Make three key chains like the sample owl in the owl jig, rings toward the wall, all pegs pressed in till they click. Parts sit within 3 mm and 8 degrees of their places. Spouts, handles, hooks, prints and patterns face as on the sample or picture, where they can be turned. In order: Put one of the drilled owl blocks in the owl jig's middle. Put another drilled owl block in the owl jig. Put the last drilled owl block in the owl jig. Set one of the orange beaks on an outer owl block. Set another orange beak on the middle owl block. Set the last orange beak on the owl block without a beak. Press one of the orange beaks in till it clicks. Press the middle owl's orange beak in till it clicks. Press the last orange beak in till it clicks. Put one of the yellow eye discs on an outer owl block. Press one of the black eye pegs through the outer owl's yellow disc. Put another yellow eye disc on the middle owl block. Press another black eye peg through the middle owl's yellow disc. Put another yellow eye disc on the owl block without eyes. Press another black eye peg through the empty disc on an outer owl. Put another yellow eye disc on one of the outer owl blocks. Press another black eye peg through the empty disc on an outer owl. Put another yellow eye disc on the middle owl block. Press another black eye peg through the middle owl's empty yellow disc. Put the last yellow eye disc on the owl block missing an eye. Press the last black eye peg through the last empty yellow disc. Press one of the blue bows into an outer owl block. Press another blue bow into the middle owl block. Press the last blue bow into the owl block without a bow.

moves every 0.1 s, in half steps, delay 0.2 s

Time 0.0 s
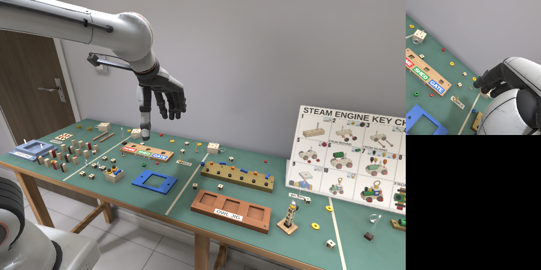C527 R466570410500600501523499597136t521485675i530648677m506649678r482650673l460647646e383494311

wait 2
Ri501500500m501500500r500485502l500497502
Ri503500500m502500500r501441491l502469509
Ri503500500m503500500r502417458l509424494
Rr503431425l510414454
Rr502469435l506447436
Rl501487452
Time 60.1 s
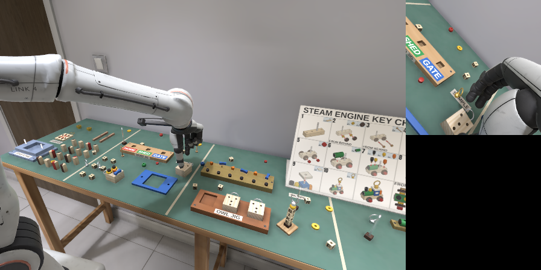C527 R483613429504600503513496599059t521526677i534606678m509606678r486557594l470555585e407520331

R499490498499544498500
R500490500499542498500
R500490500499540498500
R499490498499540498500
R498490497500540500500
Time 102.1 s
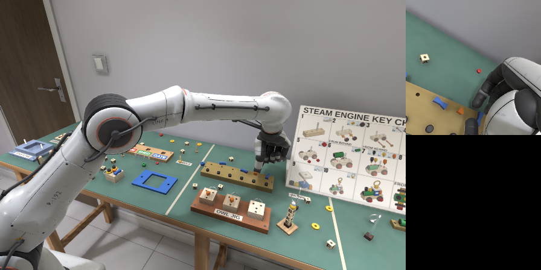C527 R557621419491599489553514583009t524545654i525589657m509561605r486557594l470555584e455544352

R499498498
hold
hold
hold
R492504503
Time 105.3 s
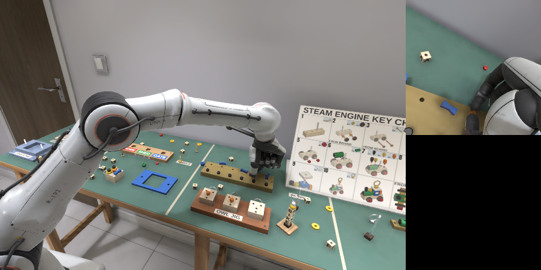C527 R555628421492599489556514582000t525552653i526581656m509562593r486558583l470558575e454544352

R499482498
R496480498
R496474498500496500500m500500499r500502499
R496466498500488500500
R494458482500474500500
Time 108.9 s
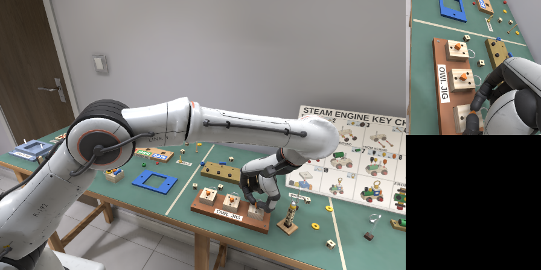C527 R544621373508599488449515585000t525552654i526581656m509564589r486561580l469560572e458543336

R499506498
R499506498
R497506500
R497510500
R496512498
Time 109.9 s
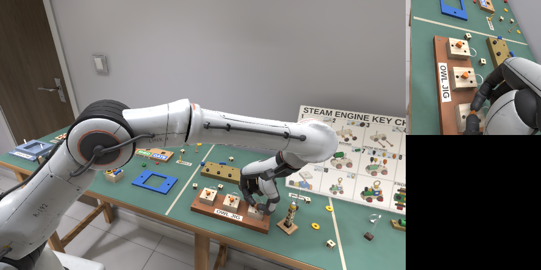C527 R544623373508599488449515585000t524551654i526580656m509564589r486561580l469560572e458543336

R497500500
hold
hold
hold
Rt501504499i500497499
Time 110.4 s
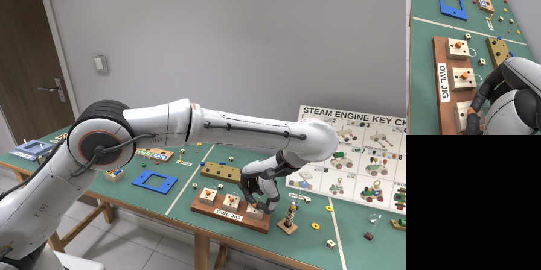C527 R544623373508599488449515585000t524553653i527577654m509564589r486561580l469560572e459543336

R498500497t500501500i500499500
Rt500499500i500501500
Rt500498500
Rt500498500i500502500
R497498500t501497500i500503500
R497486500t501494501i499508501m500499503r500499502l500499502
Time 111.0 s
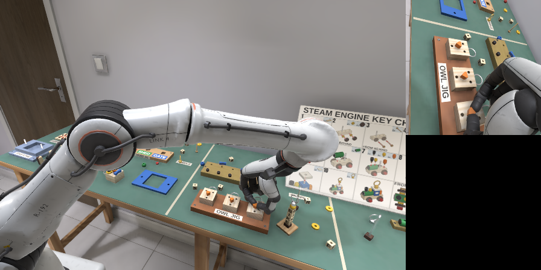C527 R544623373508599488449515585000t524551654i527578654m509564589r486561580l469560572e459543336

R497470500501500502500t500493500i498510501m500499508r500500505
R500458497509504509500t500496501i499506502m500497510r500498505l501497507
R505456496514510517500t500499500i499502501m500499510r500497509l501498504
R518454494521516522500m500500508l501498507
R528454497524518527500m500500503r500499507l501499506
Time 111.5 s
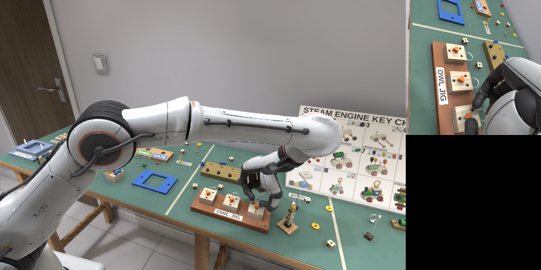C527 R543617373506599490450511586009t524545654i525588656m509562596r486560584l469558575e459544336

R529478499521514522500m500500503r500500503
R523504501515510514500m500501502r500500502
R511510502507506507500r500500501l500500501
R503504500502502503500
R498498501
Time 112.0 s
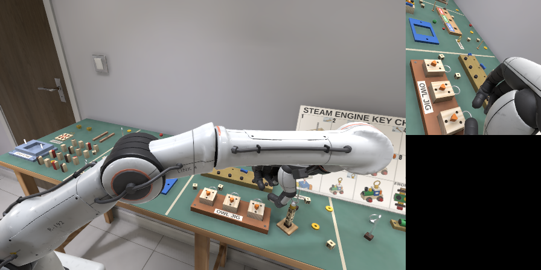C527 R549610373487599508461487591009t524545654i525588656m509561604r486557593l470556584e472557331

hold
hold
R497494500499512498500
R497490500499524498500
R496482498499536496500
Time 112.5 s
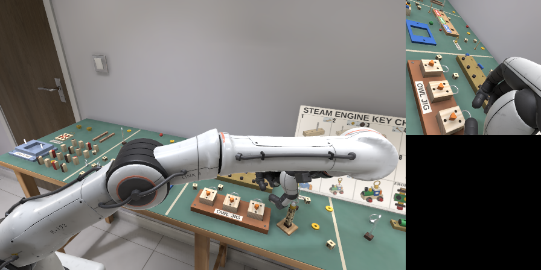C527 R549611373486599509465486593009t524545654i525588656m509562605r486557593l470556584e472557331

R495482496499546496500
R490476497498556494500
R488476494496562495500
R485476493496562495500
R484480492495562494500
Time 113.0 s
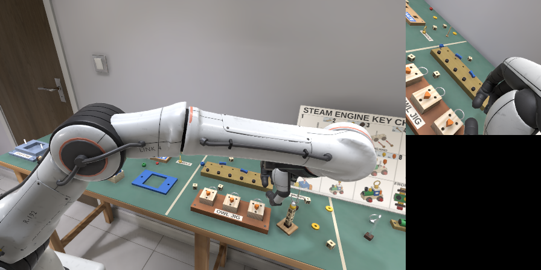C527 R549606373492599512508489599009t524545654i525588656m509562605r486557593l470556584e453537327

R481488491494564495500
R479496491495564496500
R483508493495564496500
R488514494495562496500
R492516499493558497500
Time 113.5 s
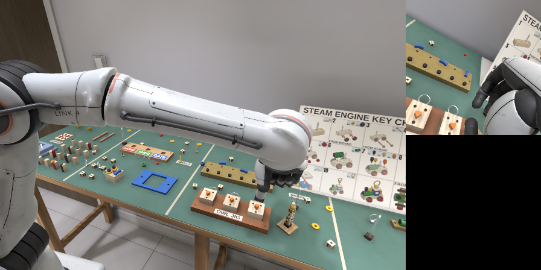C527 R545604370500600509562493578009t524545654i525588656m509562605r486557593l470556584e428524327

R492516499494554499500
R493516500494548499500
R496514501494542499500
R497512502494540499500
R496512501496540501500
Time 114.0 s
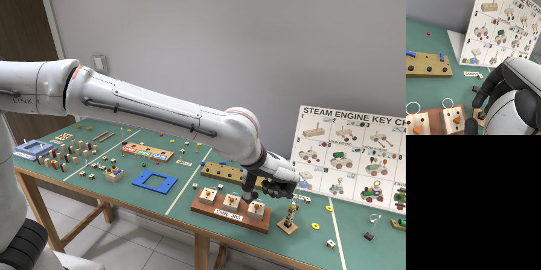C527 R544609370502600505591496541009t524545654i525588656m509562605r486557593l470556584e416521328

R497512500496540501500
R497514500496540501500
R497512500496542501500
R497514500496544501500
R498514501496542501500
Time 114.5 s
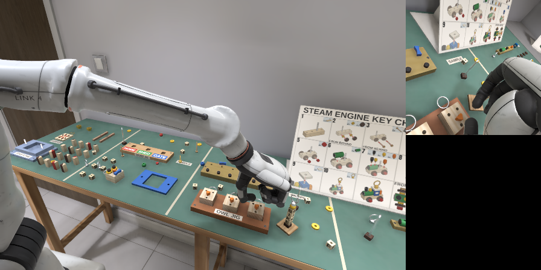C527 R543613370501600503600499505009t524545654i525588656m509562605r486557593l470556584e414521330

R498512501497532502500
R500508500498520501500
R499504498
hold
hold
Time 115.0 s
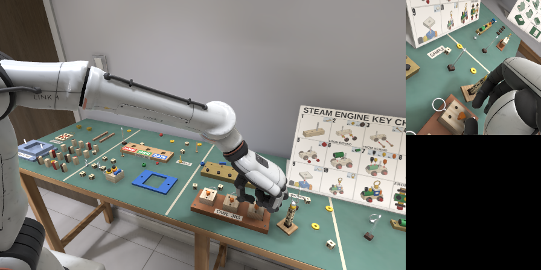C527 R543616370500600501598500480009t524545654i525588656m509562605r486557593l470556584e417521332

hold
hold
hold
R498500501
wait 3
R499506506
R501512512
R502516513
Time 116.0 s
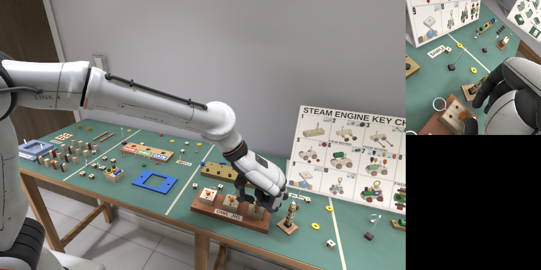C527 R542616370500600501598500480009t524545654i525588656m509562605r486557593l470556584e418521333

R501516509
R499516506
R498514504
R498510501
R500506500
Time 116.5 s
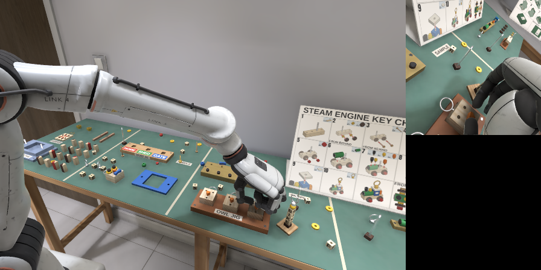C527 R543621372500600501598500480009t524545654i525588656m509562605r486557593l470556584e420522334

R500502500
hold
R497498500
hold
Rt500503500i500498500
Rt500505500i501496500
Ri501496500
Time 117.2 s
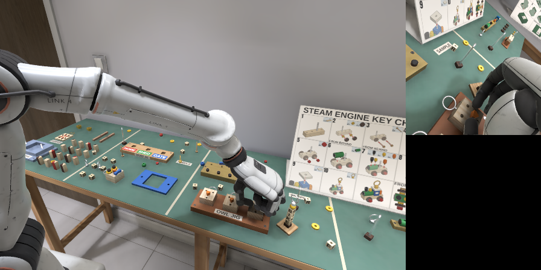C527 R543623373500600501598500480009t524545654i525588656m509562605r486557593l470556584e420522334

Rt500503500i500495500
Rt500502500i500496500m500500501
Rt500502500i500495500
Rt500498500i500499500
Rt500501499i500498499m500500499r500500499
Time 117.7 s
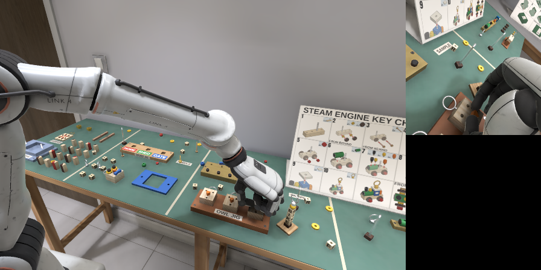C527 R543623373500600501598500480001t524550654i526582657m509562605r486557593l470556584e420522334

Rt501504497i501496497m500500495r500500496l501501496
Rt501507497i501494497
Rm500500495r500500496l501501496
Rt501507498i501494498m500500495r500500496l501501497
Rr500500496l501501497
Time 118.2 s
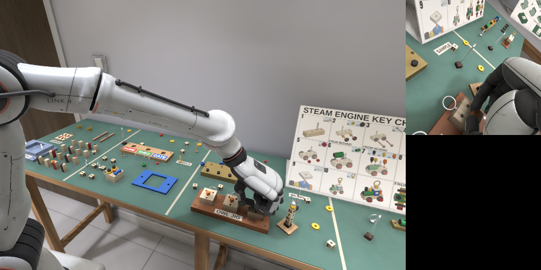C527 R543623373500600501598500480000t525551653i526580656m509562601r486557590l470556581e420522334

Rm500500496r500501496l500501497
Rm500500496r499501496l500500497
R500498500498502501500m500500496r499501496l500501497
R500498500498508501500m500500496r499501496l500501497
R497500500500514500500
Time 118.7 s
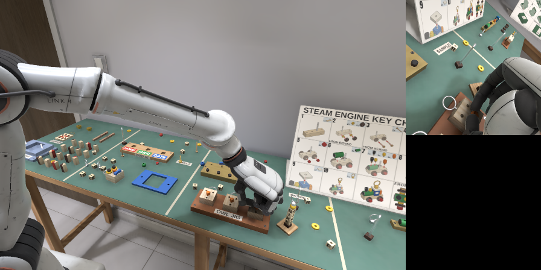C527 R543623373500600501598500480000t525551654i526580656m510562594r486558584l470558576e421522334

R497500500502516499500m500501497r500502498l500501498
R499498498499518498500
R500498500499518498500
R498500501500516500500m500501500r499502499
hold
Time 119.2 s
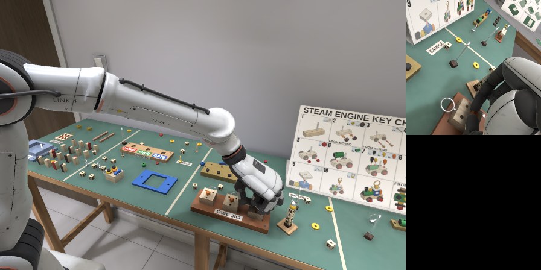C527 R543623372500600501595500469000t525551654i526580656m510563589r486560580l469560573e422523336

R499498498498504501500
hold
R498498501500500500500
Rt501505499i501495498
Rt500502499i500498499
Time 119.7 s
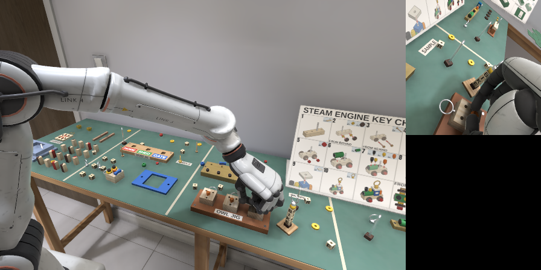C527 R543623373500600500592500461000t525551654i526580656m510564589r485561579l469560572e423523337

R499498498t500499500i500501500
hold
Rt500498500i500502500
Rt500498500i500502500
Rt500494500i499506500m500499502r500499502l500499502
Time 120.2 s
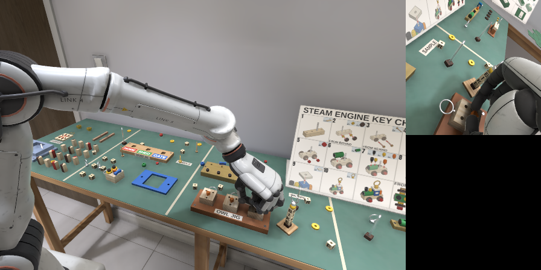C527 R543623373500600500592500461002t525550654i526582657m510564589r485561579l469560572e423523337

Rt500496500m500499508r500500505l500500504
R497496500m500497510r500497508l500498505
R497486500m499499510r500499504l501497508
R497474500m499500508r501496506
R490460503500496500500m500500503r500498507l501500502
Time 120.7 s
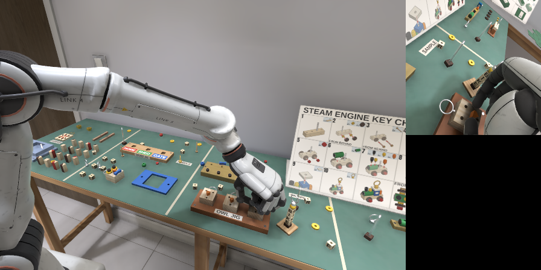C527 R543622373500600500592500461009t524545654i525588657m510562597r485560585l468559576e423523337

R476456505500492500500m500501503r500498505l501500502
R453468510500490500500r500500503l501500502
R433486514500488500500r500501501l501499503
R429498514500488500500m500500501r500501501
R439504512501490502500
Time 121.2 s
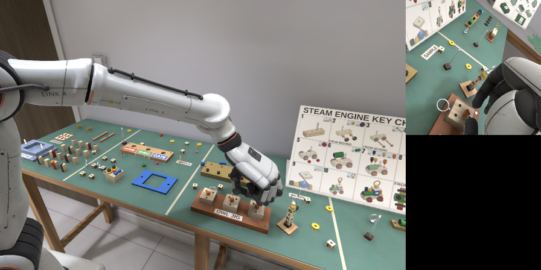C527 R536614374500600500594500467009t524545654i525589657m509562604r486556593l470556583e413521332

R460512506500494503500
R478516504500496503500
R490512503
hold
hold
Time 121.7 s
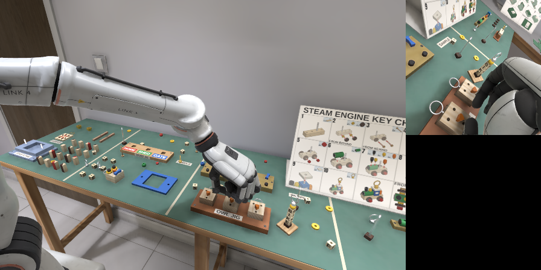C527 R525616376500600500596500473009t524545654i525589657m509562605r486557594l470556584e407520329

hold
hold
R502506506500502500500
R504512512500504500500
R502516513500506500500
R501518509
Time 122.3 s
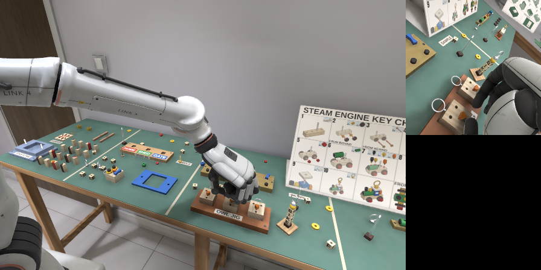C527 R524617377500600500596500473009t524545654i525589657m509562605r486557594l470556584e407520330

R501518504500502500500
R500516503500502500500
R498510501
R498506501
R500502500
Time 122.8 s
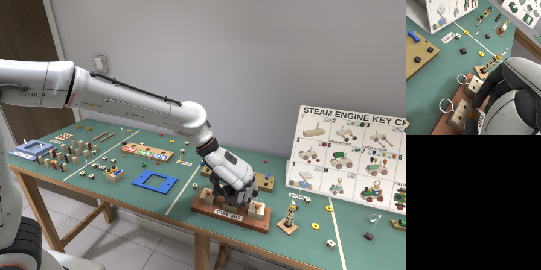C527 R525622379499600500595501470009t524545654i525589657m509562605r486557594l470556584e411520332

hold
hold
hold
Rt500505501i501495500
hold
Rt500504500i501495500
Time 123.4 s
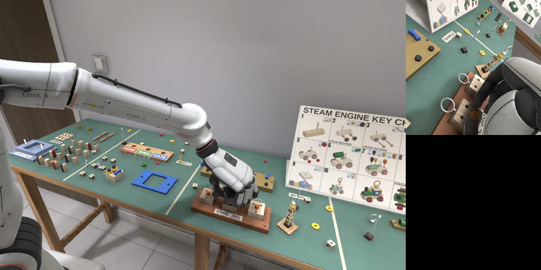C527 R525623380499600500595501469008t524546654i525588657m509562605r486557594l470556584e411520332

Rt500503500i500495500
Ri500495500
Rt500503500i500495500
Rt500501498i500498498r500500499
Rt501504497i501496497m500500496r500500496l500500497
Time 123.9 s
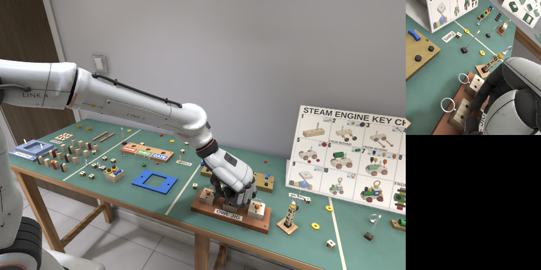C527 R525623380500600500595501469000t524550655i526581658m509562605r486557594l470556584e411520332

Rt501506496i501494496l501500496
Rm500500495r500500496l501501496
Rt500507498i501493497m500500495r500500496l501501496
Rr500500496
Rm500500496r500501496l500501497
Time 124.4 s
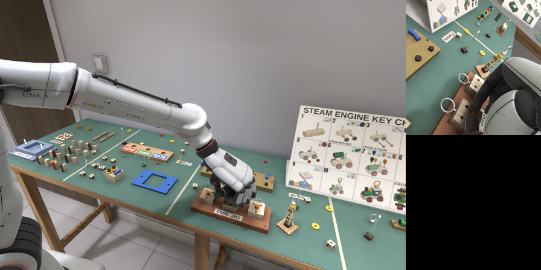C527 R525623380499600500595501469000t525551654i526580656m509562599r486557588l470557579e411520332

Rt501506497m500500496r500501496l500501497
hold
R499500498500502500500m500500496r500501496l500501497
R499500498500508500500
R498498501500512500500m500501497r499501497l500501497
